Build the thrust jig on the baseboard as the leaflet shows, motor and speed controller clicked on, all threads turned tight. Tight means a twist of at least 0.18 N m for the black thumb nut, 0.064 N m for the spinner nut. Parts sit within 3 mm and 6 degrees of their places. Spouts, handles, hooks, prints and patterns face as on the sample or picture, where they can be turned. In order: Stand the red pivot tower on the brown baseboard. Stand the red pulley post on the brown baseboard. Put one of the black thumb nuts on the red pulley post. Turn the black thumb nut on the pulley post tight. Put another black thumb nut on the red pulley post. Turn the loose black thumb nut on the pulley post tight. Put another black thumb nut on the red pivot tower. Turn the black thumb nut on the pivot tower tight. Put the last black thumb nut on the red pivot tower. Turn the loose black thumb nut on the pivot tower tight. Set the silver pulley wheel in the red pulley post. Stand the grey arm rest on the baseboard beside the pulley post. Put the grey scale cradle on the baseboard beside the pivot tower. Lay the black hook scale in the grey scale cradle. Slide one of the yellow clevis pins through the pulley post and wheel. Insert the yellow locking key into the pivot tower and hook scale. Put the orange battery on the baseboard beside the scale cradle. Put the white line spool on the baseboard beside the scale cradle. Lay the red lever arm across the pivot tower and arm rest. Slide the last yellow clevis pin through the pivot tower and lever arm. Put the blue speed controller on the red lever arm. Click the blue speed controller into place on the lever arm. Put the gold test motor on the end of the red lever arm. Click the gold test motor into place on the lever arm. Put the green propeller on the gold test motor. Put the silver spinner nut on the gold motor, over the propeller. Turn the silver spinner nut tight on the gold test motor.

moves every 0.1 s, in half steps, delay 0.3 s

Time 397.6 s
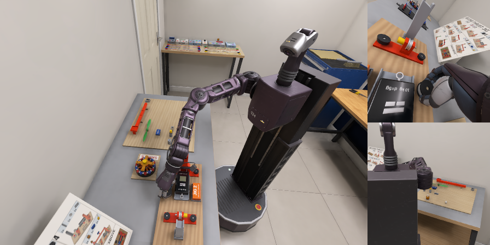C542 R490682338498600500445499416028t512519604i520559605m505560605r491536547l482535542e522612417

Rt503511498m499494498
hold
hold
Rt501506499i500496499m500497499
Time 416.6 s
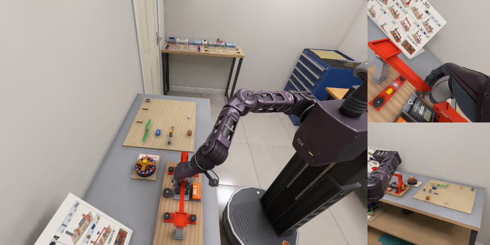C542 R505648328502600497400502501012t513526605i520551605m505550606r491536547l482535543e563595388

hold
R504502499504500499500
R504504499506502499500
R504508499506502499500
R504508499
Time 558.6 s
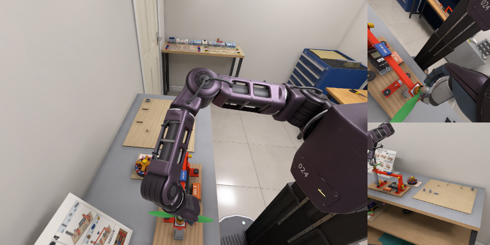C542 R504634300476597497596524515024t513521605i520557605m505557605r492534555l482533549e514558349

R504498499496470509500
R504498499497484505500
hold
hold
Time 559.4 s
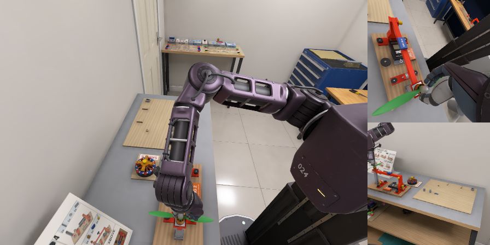C542 R504634299470594485584534542023t513521605i520557605m505557605r492534555l482533549e515555350

Rt500507498i500498499m500498499r500500498l500500499
R501498498500504500500t501509497i499497499m500497499l500500498
R503498497500516500500r500500497
R503500497500532500500m500495498l500500498
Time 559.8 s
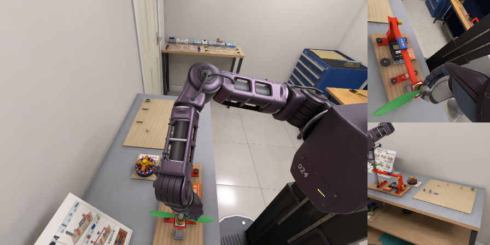C542 R504634300469594485584534541015t513526605i520553605m505554605r492534555l482533549e515555350

R503500495500554500500r500500498l500500498
R503500495500572500500r500500498e502492508
R502498493500582500500r500500498l501501498
R502498493502584501500
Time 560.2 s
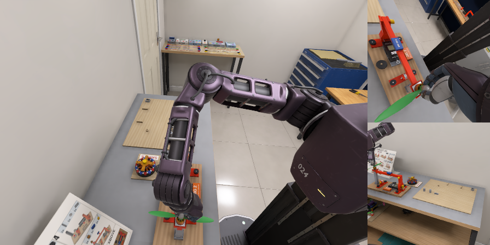C542 R504634299468594489590534529012t513528604i519552605m505554605r492533552l482533547e515555350

R502498493500582500500t500507498r500500498l500501498
R500500494500582500500t500504499i500499500m500496499r500501498
R501500496500584500500
R501498496500584502500r500501500
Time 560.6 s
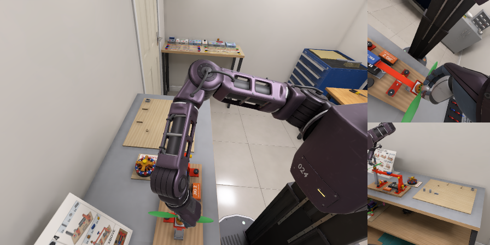C542 R504634299467594508591534478012t513528604i519551605m505554605r492533550l483534545e515554352

R499498496500582500500r499501500l500500501e503496522
R499498496500584500500e503498522
R499500496500584500500e503500520
R497500497500584500500t501505499e503500522
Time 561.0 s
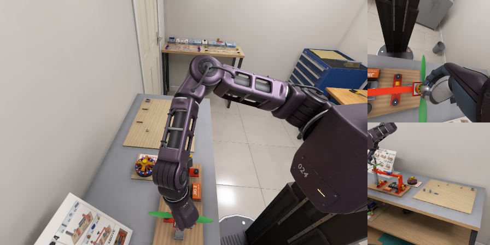C542 R504634299476594525565534433013t512527604i519551605m505554605r492534549l482535544e516553356

R499500496500584500500e501508522
R500500498500584500500e502502518
R498500499500584500500t501506498i500498499m500495498l500500499e503498512
R498500499500584500500t501507498r500501499e502496510
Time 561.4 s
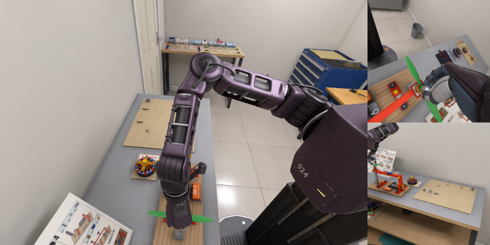C542 R504634299493594533519534408013t512527604i519551605m505554605r491535549l482535545e516552360

R498500500502584500500e500504508
R498498500502584500500
R499500502500584500500m500494498
R499500502500584500500
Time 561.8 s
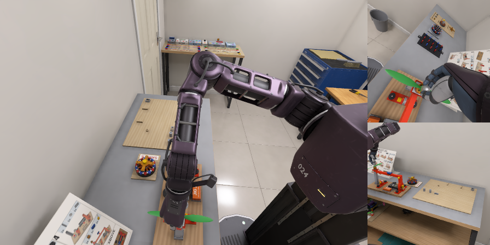C542 R503634299512594532467534412012t513528604i520551604m505554605r491535548l481535544e517553363

R500500502500584500500r500500499
R501500504500586500500i499497499l500500499
R503500503500584500500e499492482
R503500503502584500500
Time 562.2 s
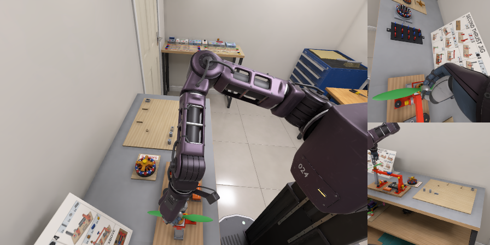C542 R503634299528594520425534443012t513528604i520551605m505554605r491536548l481535544e517552363

R503498505502584500500
R503498505500584500500
R503500505500584500500e497500480
R503500505500584500500t498506499i500498500e499492471
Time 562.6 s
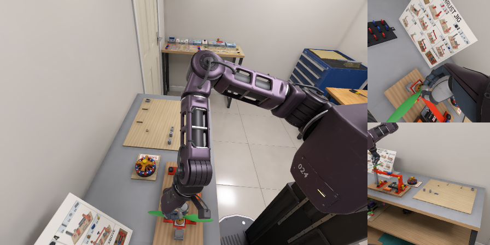C542 R503634299535594503406535493012t514528604i520551604m505554605r491536547l481535543e516551359

R505500505502584500500t498505499i500499500m500496498l501500501e500488467
R505498503502580500500r500500501
R504498501500568500500t499508498
R504500501500550502500t500508498i500498499
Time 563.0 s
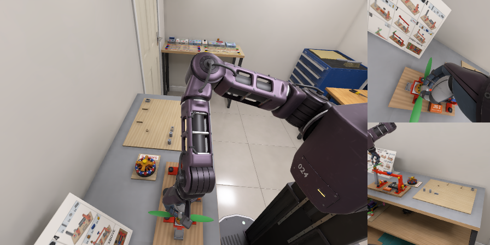C542 R503634299530594483418535545013t514527605i520551605m505552605r491536547l481535543e516551355

R504500501500528502500t501508498
hold
Rt502509497i499497499m499496499
Rr500500499
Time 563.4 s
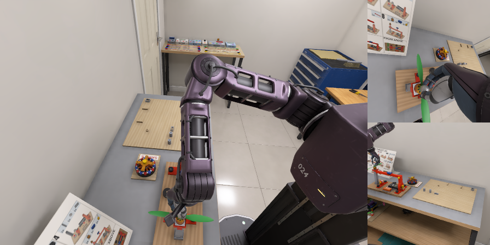C542 R503634300521594473443534575012t512527605i520551605m506552604r491536548l482535544e516550351

Rl500500499
Rt500505499i500499500m500498500
Rt499500500i501500500m501501500r500500501l500500501
Rt499498500i500502500m501503500r500500501l500500501
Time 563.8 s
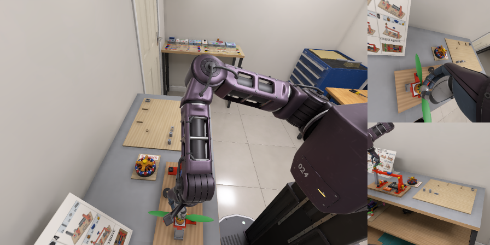C542 R503634300520594473445534576012t513527604i520551604m505552604r491536548l482535544e516550351

Rt500496500i500504500m500505500
Ri500504500m500504500
Ri500502500m500501500
Rt500497500i500501500m500501500r500499502l501499502
Rt500498500i500502501r500498503l500499503
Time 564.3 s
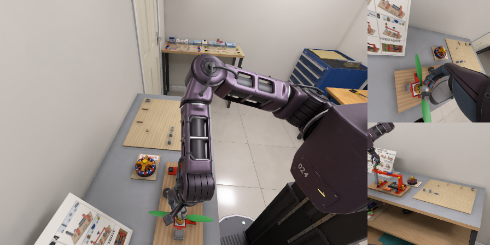C542 R503634300520594473445534576017t512524605i520553605m505554604r491536548l481535544e516550351

R501498496500490500500r500498503l501499504
R501494496500468500500m500501501r500498503
R501492496500440500500r500500502l501499502e503490514
R499492496500414500500r500500502l500499502e505488521
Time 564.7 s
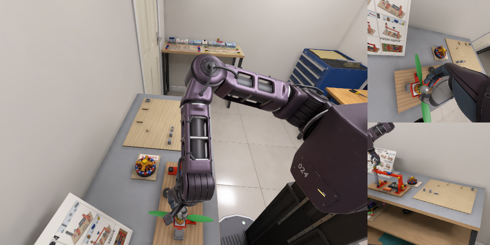C542 R503634300520594473444534576023t512521605i520557605m505557604r492534551l482534546e516550351

R500494494500398500500e504492526
R500496494500390500500r500500502l500500501
R502498493500388500500
R502500493500390500500r500501501e503504528
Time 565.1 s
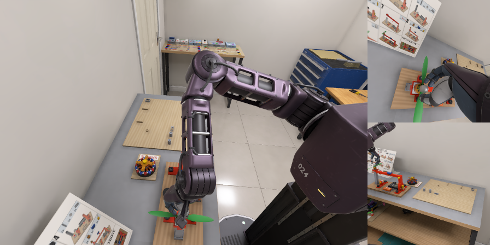C542 R503633299530594484417534544024t512521605i520557606m505557605r492533554l482533549e516549353

R504500493500390500500
R504500491500388500500
R506500492500390500500e501510518
R505498495500390500500e500512515
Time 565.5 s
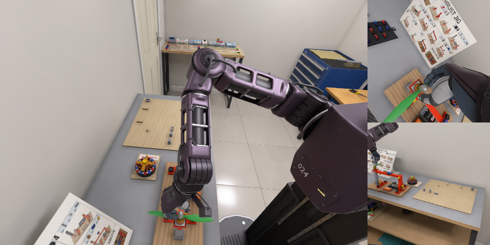C542 R503633299533594509409534476024t512521605i520557606m505557605r492534555l482533550e517549359

R507498496500386500500
R507498496500386500500
R508500498500388500500
R508500498500388500500
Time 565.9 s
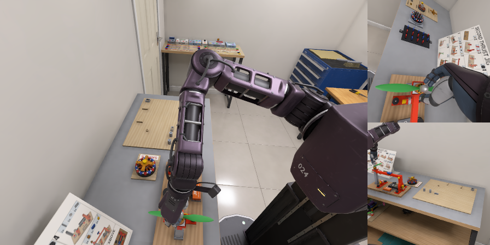C542 R503633299519594529450535421024t512521605i520557606m505557605r492534555l482533550e517551363

R508500500500388500500e494530493
R508500500500388500500e495524487
R507498502500388500500e494524483
R507500502500388500500
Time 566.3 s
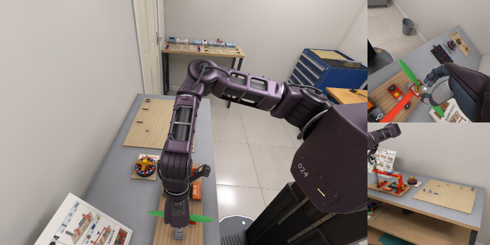C542 R504633299494594534519534408024t512521605i520557606m505557605r492534555l482533550e516558364

R505500503500386500500e494516475
R505500503500388500500e497482462
R505500503500388500500e499460457
R503502503500388500500e502458458
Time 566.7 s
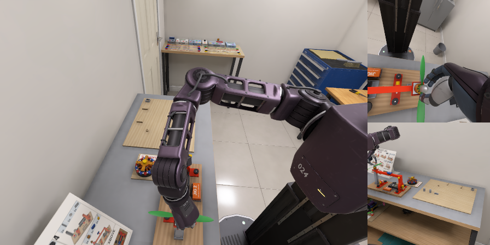C542 R504633299472594520577534446024t512521605i520557606m505557605r492534555l482533550e515563361

R503504503500402500500e503466462
R501506504500420500500
R500504502500448500500e502488485
R502502500500474500500
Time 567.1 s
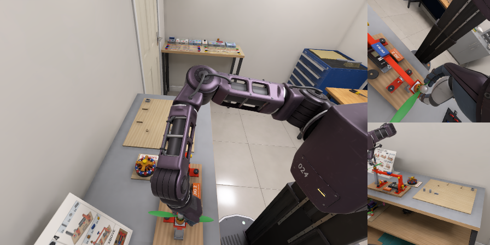C542 R504633299467594495593534513024t512521605i520557606m505557605r492534555l482533550e514558354

hold
hold
hold
Rt500506500i499494500m500495500
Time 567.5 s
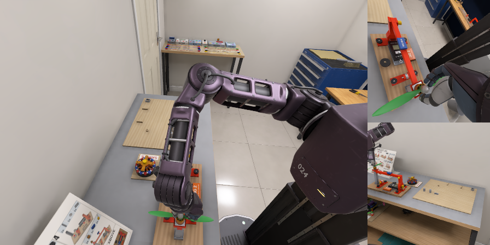C542 R504634300470594485585534542024t512521605i520557606m505557605r492534555l482533550e515555350

R501500498499500502500
Rm500495500
Rt500504499i500497499m500498499
Rt501506498i500496499m500497499r500500498l500501498
R501500498500504500500l501500498
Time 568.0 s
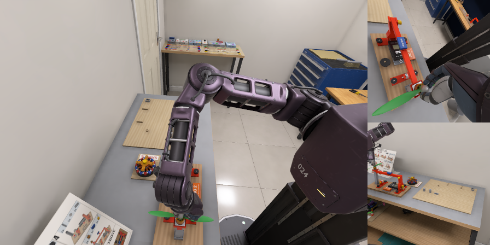C542 R504634299469594485584534541015t513525605i520553606m505553606r492534555l482533550e515555350

R503498497500516500500t501507498i499496499m500496499r500500497l501500498
R503498497500532500500l501500498
R503500495500554500500r500500498
R503500495500572500500r500500498l500500498e500498510
R502500493500582500500t501507498r500500498
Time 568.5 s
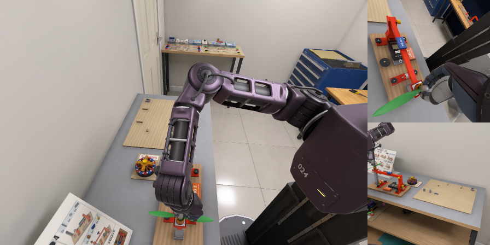C542 R504634299469594486586535538013t513526604i520551605m505553605r492534553l482533548e515556350

R502498493500584500500m500496498r500500498l500500498
R502498493500584500500t501508498r500501498l500501499e503488514
R501498496500582500500l500501499
R501498496500582500500t502508498m499495498l500501499
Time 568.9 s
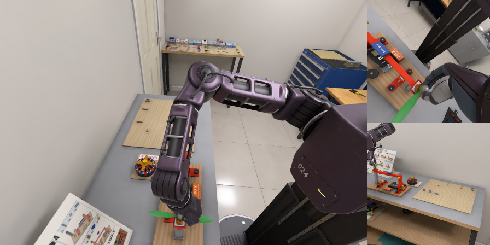C542 R504634299466594501594534498013t512526604i520551605m505553606r492534551l482533546e515555352

R501500496500584500500r500501499e503494520
R500500494500584500500l500501499
R499498496500584500500i500496499e503496522
R499498496500584500500r499501499e504500524
